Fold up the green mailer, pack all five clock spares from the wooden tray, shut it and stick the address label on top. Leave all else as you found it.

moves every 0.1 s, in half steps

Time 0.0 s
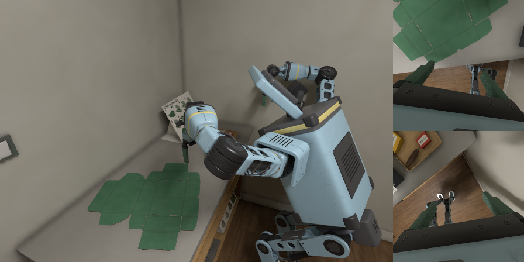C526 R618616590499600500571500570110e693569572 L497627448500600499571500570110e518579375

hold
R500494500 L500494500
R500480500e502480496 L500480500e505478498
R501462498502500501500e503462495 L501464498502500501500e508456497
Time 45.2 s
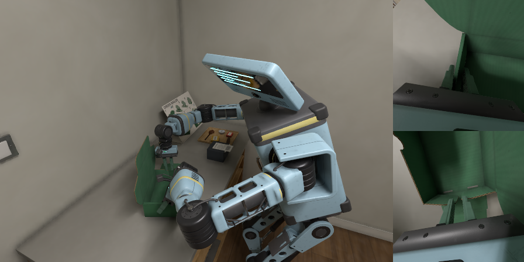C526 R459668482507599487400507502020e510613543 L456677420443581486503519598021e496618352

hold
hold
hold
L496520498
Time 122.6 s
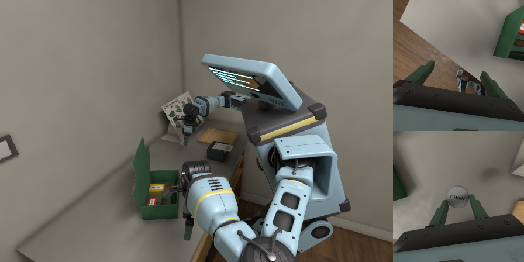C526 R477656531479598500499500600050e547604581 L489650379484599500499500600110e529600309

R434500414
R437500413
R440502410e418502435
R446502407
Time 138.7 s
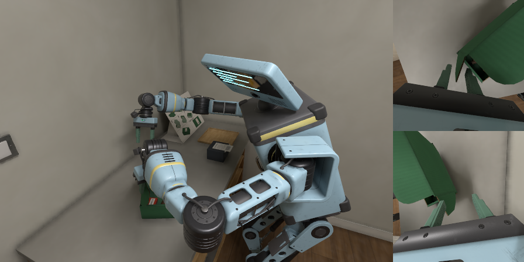C526 R431627484492593463402500522063e504597533 L448641412472594517579513560040e501600336

L500500500
hold
R505500503500504500477 L503494499
R526496514504522497500 L512460492
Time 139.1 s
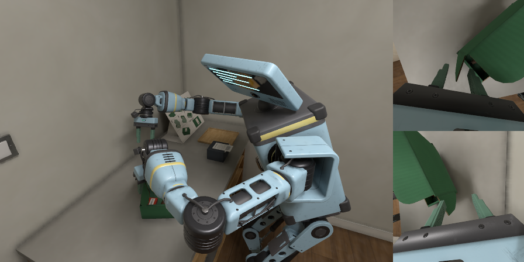C526 R432627485491593464403500525054e504597534 L448640412472594517579513559046e501600336

R551494528505542494500 L524430487501496498484e509464485
R564492532506552492500 L533452487504480497500
R566496529506552492474 L536496488504464495500
R562502518506552492500e534498555 L534518489503456495500
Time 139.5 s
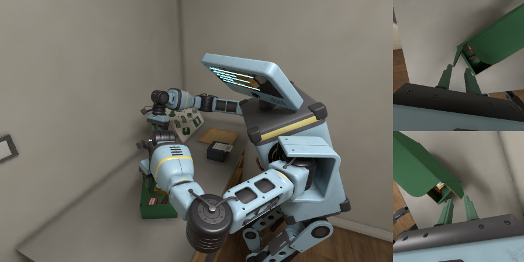C526 R445626491483595474420502560019e512600549 L455632409471595514567510574030e503595333

R559510510506552492500 L533522491503454495500
R557518500506552492500 L534524494505454494500
R558526489506554492500 L532528497505454494470
R557536478506554492500 L529538505504454495500
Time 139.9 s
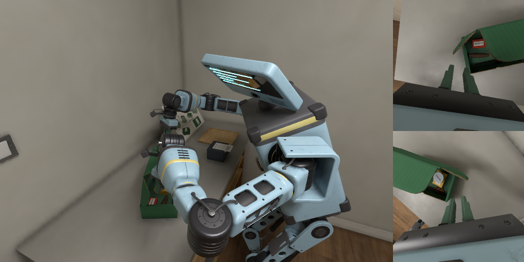C526 R458631491480597486450503587014e516600556 L462638408471595507537505593016e504598332

R554544470505552489500 L525548514504456495500e491516515
R549554457504552491500 L515564529504462495500e483524527
R541560444506548492500 L504574539504466495500e477534540
R525568432505538494500 L499580544504470495500e477542549
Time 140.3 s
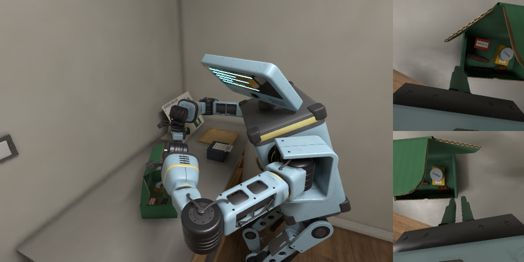C526 R468643480483598497485501599014e513605551 L465653415473596501510501600000e500603338

R507568424504528497500 L498572543504476497500e482538544
R500572420502520496500 L501548527501486498500
R497566426501514498500 L500516509500494500500
R496538452500508500500
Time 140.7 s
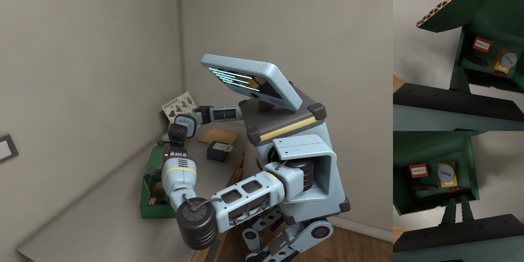C526 R468658464484599501500499600014e507612536 L465661420474597500500500600000e497609345

R499512484
R500500500
hold
hold
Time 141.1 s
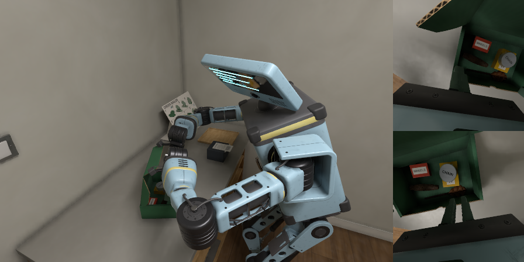C526 R468658463484599500500500600014e506613534 L465661420474597500500500600000e497609345

hold
R503522508487500509486e517514534 L500504509514500509500
R507546514475502515500e536534561 L499510522526498516500
R500570509480502510500e532546541 L496522531527498517500
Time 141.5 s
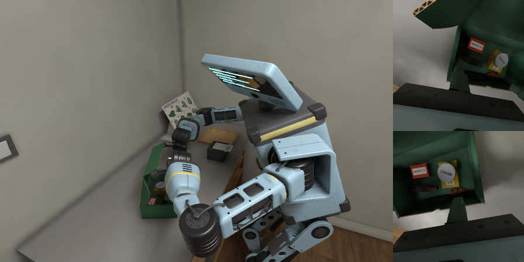C526 R468665465478597490501511599000e510617541 L465662423467594511500488599000e499611342

R490580498 L488534534526498516500
R487572494496498498500 L479554530518500508500
R489550495 L473562525511500501500
R494534499 L477554520
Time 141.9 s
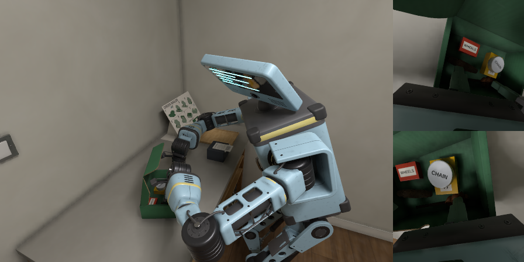C526 R466679464478597487500513599000e513625541 L460674429463590522500476597000e501620342

R498522499 L484538515
R498510499 L489524510500502500500
L493518506503502499500
L496510503
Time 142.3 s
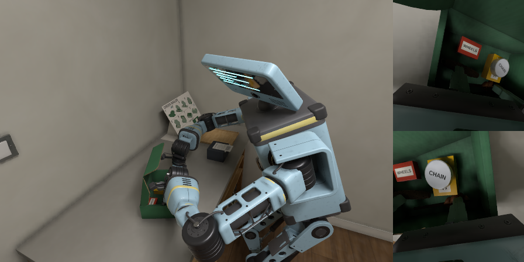C526 R466680464478597487500513599000e513626540 L459679431463590523500475597000e501623345

hold
hold
hold
hold
L497500501
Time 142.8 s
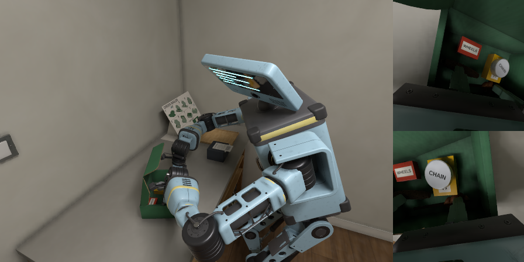C526 R466680464478597487500513599000e513626540 L458679431463590523500475597000e501623345

hold
hold
hold
L498506499
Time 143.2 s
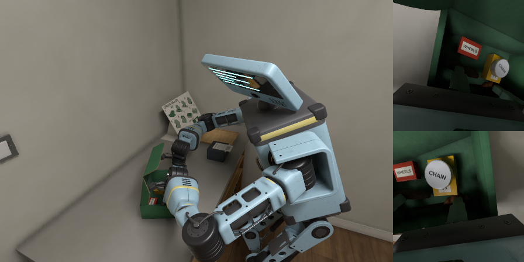C526 R466680464478597487500513599000e513626540 L458679431463590523500475597000e501623345

L498512499
hold
L498512499
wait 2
R495506497
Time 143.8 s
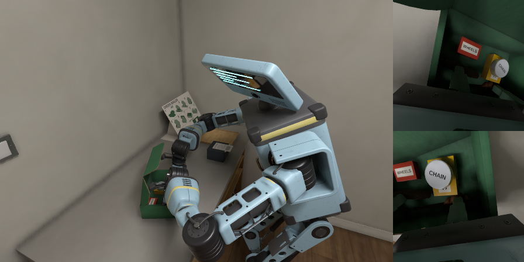C526 R466680464478597487500513599000e513626540 L458679431463590523501475597000e501623345

R487506499499500502500
R483506499
R484506501500502504500
R484506501
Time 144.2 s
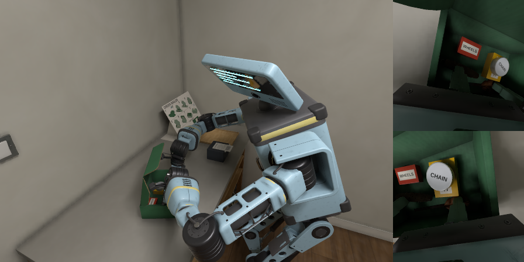C526 R463680464476596487500514599000e512626539 L458679431463590523501475597000e501624345

R484506501500502504500
L498510504
L498510508e495496511
L499510513
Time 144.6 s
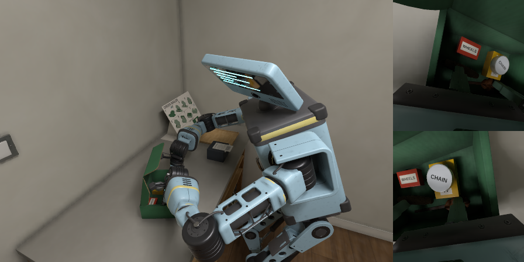C526 R462680464474596487501513599000e512626539 L458679432463590523500475597000e500623346

L501510512
L504510511
L504510511
L502510505
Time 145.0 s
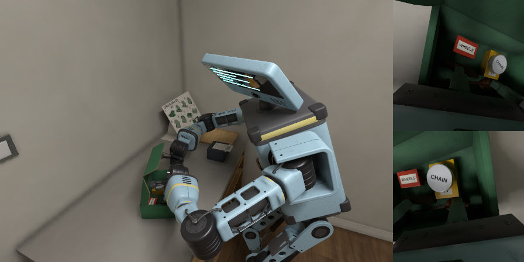C526 R462680464474596487500513599000e512626539 L458679434462590523500475597000e500623348

hold
hold
R508464506 L511470492
R522420510500500500540e495460524 L520432481498500499540
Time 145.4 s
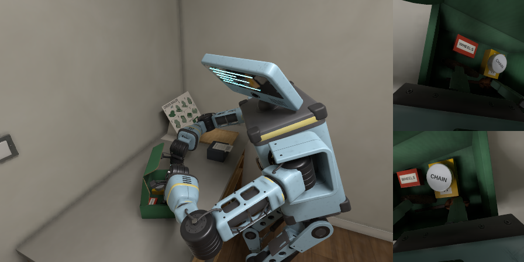C526 R463677464474596487501513599000e512625540 L459677434463590523500475597000e500622347

R527396517503498504540e496446531 L530412470496500503540
R529404527505494504540e504452535 L537418462496502503540
R521412550504484506528e518454550 L530422450496510505535
R513422568504476506500e531456565 L522430438493520506500
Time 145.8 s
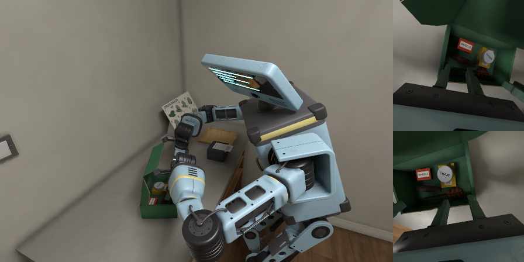C526 R468656471471595488494511599050e514614549 L466659425461589522504478597044e502613338

R508428577504470506500 L516432432490524507500
R505430575503464508500 L512432431489528508500
R494434565504458511500 L505434438489534510500
R480440552508454512500 L493436448486538511500
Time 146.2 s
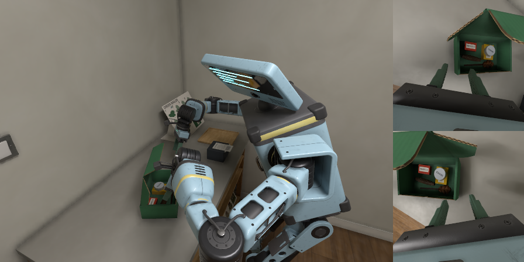C526 R469642485469594483471508595050e523606563 L468645412460588523523485596050e511604324

R469450538508452515500 L482444463485540513500e524464472
R463458527508452515500 L471454478484542515500
R460464519508450515500 L462462491482542516500
R456468510506450516500e498484499 L456468504483542517500
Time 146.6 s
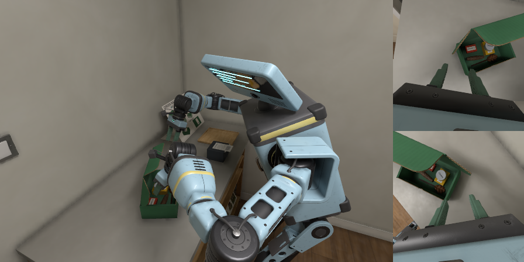C526 R461631493466591476435496576050e525602566 L462633405457587526556502583050e514598320

R452478500506452516500 L445482523483542517500
R448486489508452517500 L437494535484538515500
R441496475508450517500 L457502526489524508500
R443502467507454514500
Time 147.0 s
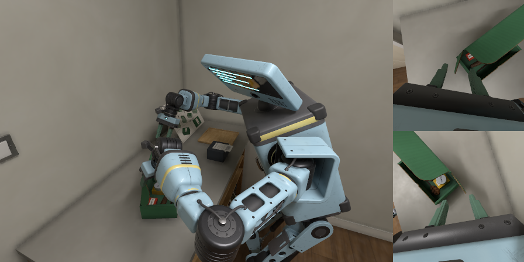C526 R450627491466588467413483546050e521601561 L451631411457585529575516564050e508597326

R465502475505472509500
R489500490502492505500
hold
hold
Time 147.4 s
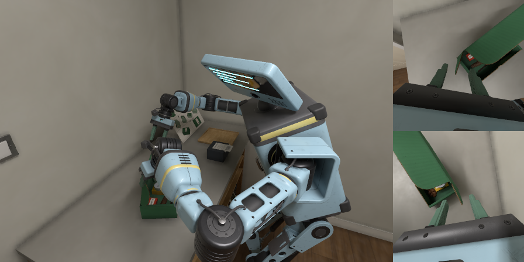C526 R445627488466587465409478534050e518602558 L451630411456585529575517564050e508597326

hold
hold
L501500498
hold
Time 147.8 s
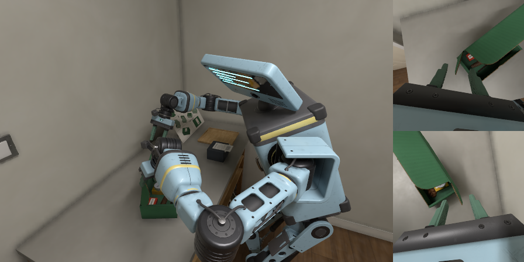C526 R445627488466587465409478535050e518602558 L451631411456585529575517564050e508597326

hold
hold
R491546500504488497496 L492546498498504499496
R482582501504478495460 L485584495499508497460e503530499
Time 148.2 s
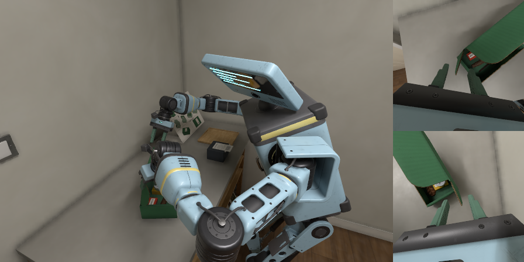C526 R444634488470588464406479529039e517603557 L451637410458586529576517563039e508598326

R487566500503484495460 L486564496500506496460
R495518502501496498468 L495518497501500498468
R502500501 L504500502500500500500
hold
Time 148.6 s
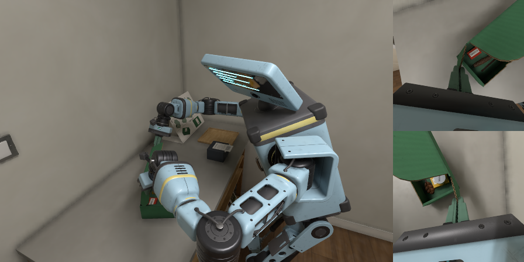C526 R443639488473589463405481524002e517607555 L449642410459586530577515561002e508601326

hold
hold
hold
R504498500497516501500 L504500502502488501500
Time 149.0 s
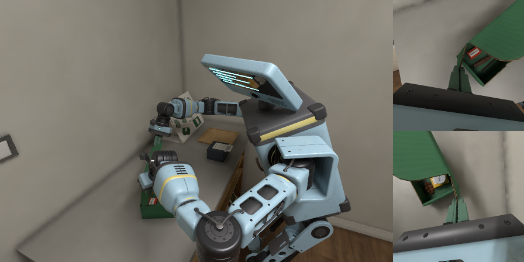C526 R443639488472589463405481526002e517607555 L449642410459586530577515562002e508601326

R510500498496532500500 L506500505503476499500
R514500498495538497500 L506500507504474497500
R512500497495538497500e508496511 L506500507504474497500
R511500494495538497500e506494507 L506500507504472497500
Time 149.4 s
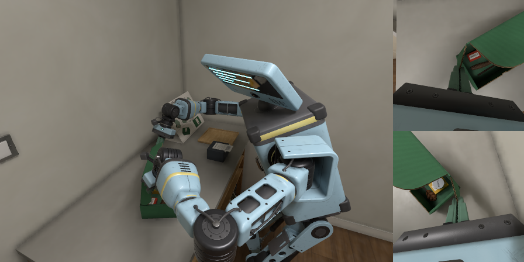C526 R445640487465587467414484549002e519607558 L450642412455586525565512575002e507602328

R512500492495538497500 L506500507504472497500
R512502492495538497500 L506502507503474499500
R513502491494538499500 L506502507503474499500
R511500490494540499500 L506500507504472500500
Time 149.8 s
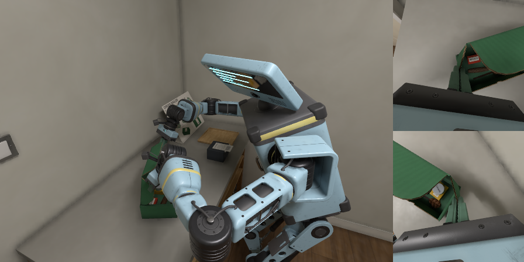C526 R448640484456586475434488574002e519608558 L452642414451585518547508588002e505602331

R510500489494538499500 L506500507504472500500
R510500489494538499500 L505500509504472500500
R510502487494538499500 L505500509503472499500
R509500486494538499500 L505500509503474499500
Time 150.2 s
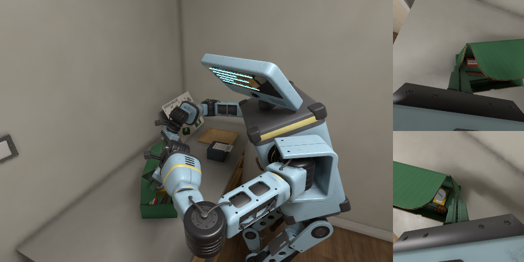C526 R450640482450585484457493590002e517609556 L453642417449585511528504596002e502603336

R507500485494538499500e483498479 L503500508504474500500
R507500485494538499500e482496476 L502500510504472500500e484498526
R507500485494538499500 L502500510504472500500e485496528
R503500484494538499500 L501500512504472500500
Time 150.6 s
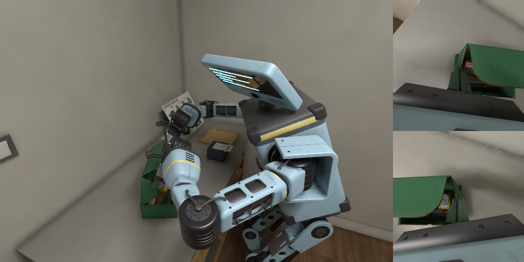C526 R451640478448585494485497599002e514609551 L453643419447585503508501600002e498604341

R501500483496538500500 L502500510504474502500
R501500483496538500500 L500500509504474502500
R502500486494534499500 L499500511504476500500
R502498492496522500500 L499500506502484501500
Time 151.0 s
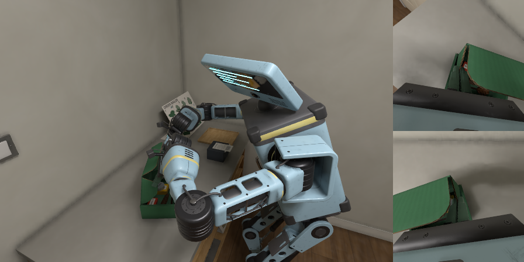C526 R452641475447585504511502599002e510610543 L453643421447585496489498599002e496605347

hold
hold
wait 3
R497498501
hold
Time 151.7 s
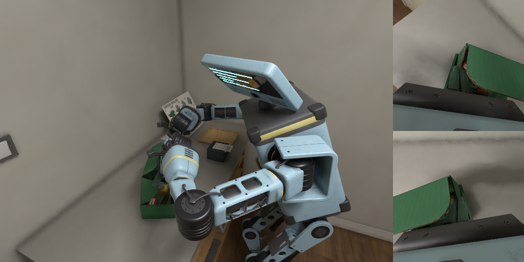C526 R451640475447585504511502599002e509611542 L453643421447585496489498599002e495605348

hold
hold
R513508501502504514500 L511510501500498515500
R523516502502504529500 L522520499499498530500
R528522502502502534500 L529524498499500535500
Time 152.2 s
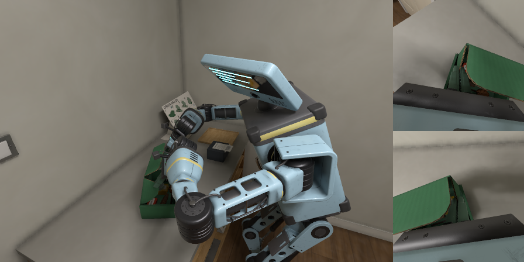C526 R454642475438578504511504599002e511613545 L455645421438578496489496599002e496607347

R526522501502502534500 L525526498497500534500e504522497
R524526500500502533500e517526515 L522528499497498534500e502524505
R522528501500502533500e517528510 L522528499499498535500e503530508
R520528500500502533500e515534505 L521530499499498535500
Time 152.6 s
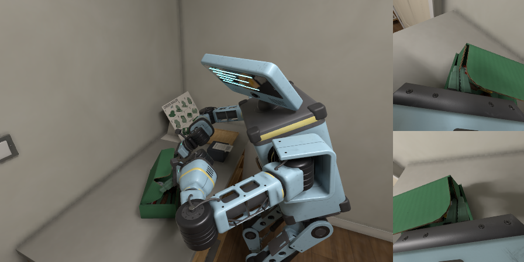C526 R459648475419559504510507599002e516620549 L461650421420559496490493599002e497613347

R520530500501502531500 L519534498499498535500
R517530501500502533500 L516534499499498535500
R515528500501500531500 L513532500498498532500
R509518500501500518500 L509520500500498520500
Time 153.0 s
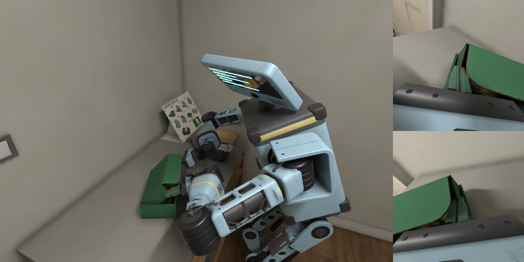C526 R462654475408539504509509599002e520629549 L464656421408540496492491599002e498621350

L503508499499498506500
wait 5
R501500498
hold
hold
L501502498499498502518
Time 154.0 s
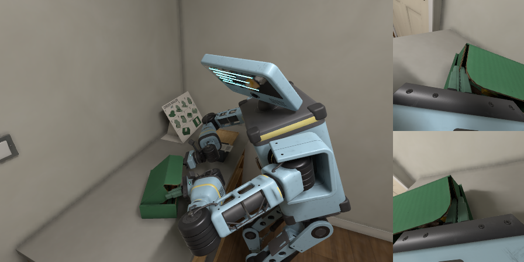C526 R463656475406534504508509599002e520630549 L465658421406535496492490599002e498622350

hold
hold
hold
L516494503e497496507
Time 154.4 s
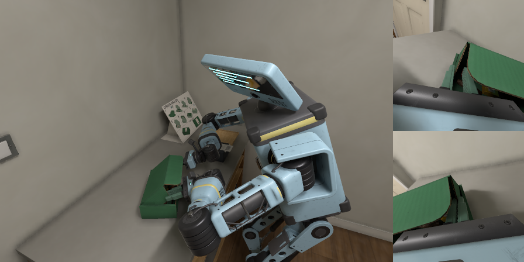C526 R463656475406535504508509599002e520630549 L465658421406534495492491599020e498623350

L547482504e494500513
L564476499498500499500e516544503
L542486467493492497500e553590467
L510498427489484495500e574592440
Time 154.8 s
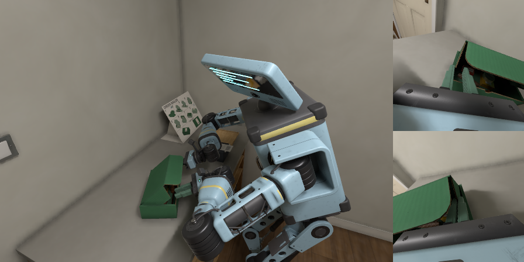C526 R463656475406535504508509599002e520630549 L475654419407535493490493599020e503632349

L486500416490486489500e567552432
L461492431495496473500e538492432
L444482454501506461500
L444478478509514453500
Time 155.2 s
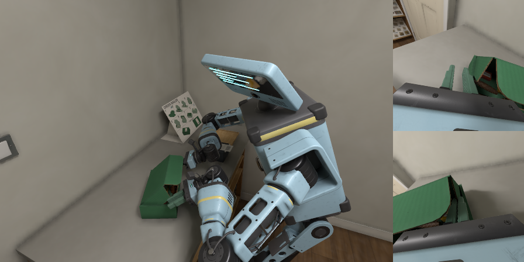C526 R463655475406535504508509599002e520630549 L469653405413548487485499599020e512633335

L453478496516516450500
L464478507520518452500
R500500500 L470480517522518453540
L470486526526518455540e486472502
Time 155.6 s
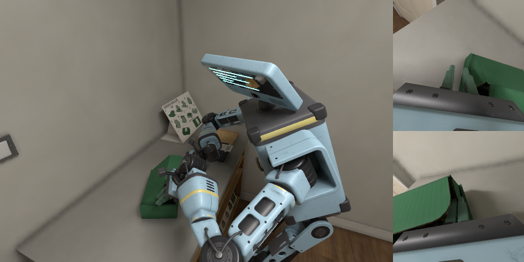C526 R463656475406535504508509599002e520630549 L459648406439579506497490599021e511625330

L471494535529516456540
L470500541531514457535
L472510546535514459500
L476522546538514465500
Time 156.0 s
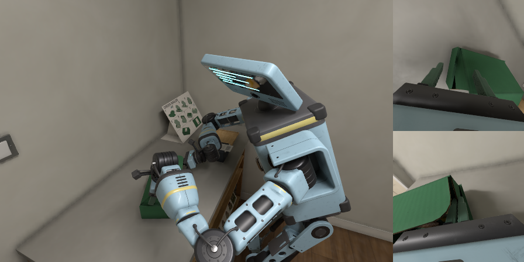C526 R463655475406535504508509599002e520630549 L453647413465589528501470595070e507623335

L482534544541514468500
L487546542544514472500
L492548536540512481500
L497532525522506490500
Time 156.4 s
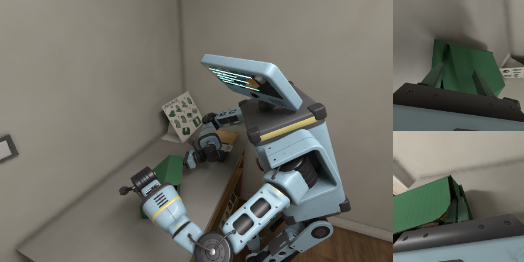C526 R463655475406535504508509599002e520630549 L449657423492579561500439579070e508632340

L501514518
L502510510504500500500
L502514505504500500500
L502520501
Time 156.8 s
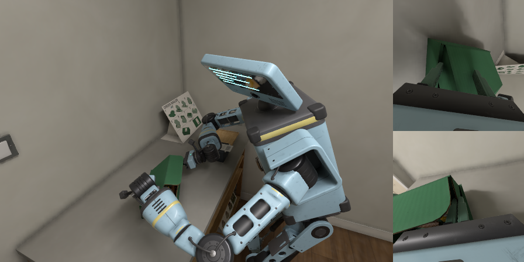C526 R463656475406535504508509599002e520630549 L448659426493575565500435576071e509635341

R500500500500500500518 L504524502
L504522502496502500500
hold
hold
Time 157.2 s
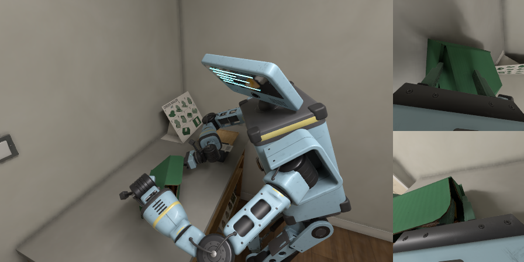C526 R464656475406534504508509599020e520630549 L448659426492575565500434576070e509635341

R512494499
R548480496e499500497 L504520502
R571476494499504493500e494502489
R561486493502512477500e484504473
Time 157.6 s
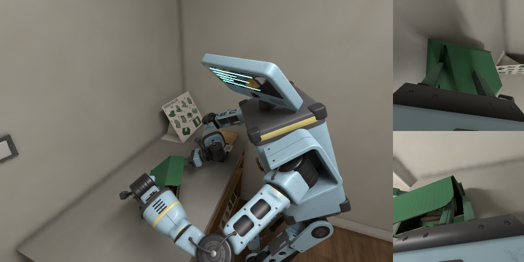C526 R473652474407536505509509599020e520630548 L448659426492576565500435576070e509635341

R543498493504516462500e478506461
R536502490503514460500e479506459
R534500489501510461500e463466465
R534494485499508460500e454430472
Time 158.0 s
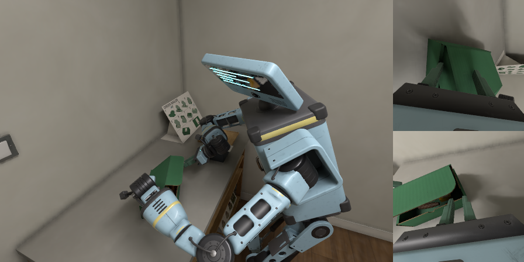C526 R482652472422561514520503598020e514628540 L448659426492576565500435576070e509635341

R536484479496506456540e460428472 L504520502496500498500
R533472471494500455540e469430477 L503522504490500498500
R528464463492492456540e475430482 L505524504481500498500
R511450452493482464528e477412483 L504526506477502498500
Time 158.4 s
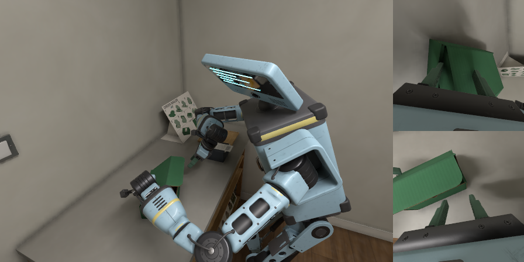C526 R489646466445583511520500598057e507613535 L448660426492580560500440580070e507634343

R489442444495476473500e481396480 L505526504478502499500
R459460441497476488500e487416476 L505522503486500498500
R439488447499480497500e490460473 L504520502
R453502467499486502500
